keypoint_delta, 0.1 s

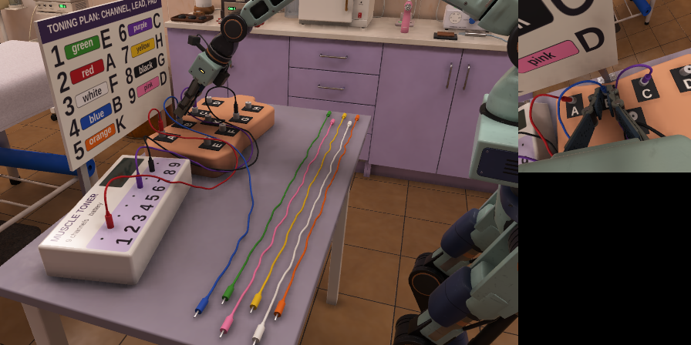R -209 441 1138, -56 81 17, 36 4 93, 11. Base. Camera 549, 0 49 87, 100 1 0

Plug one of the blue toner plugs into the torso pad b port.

R500500499497500490504501509 B500500500
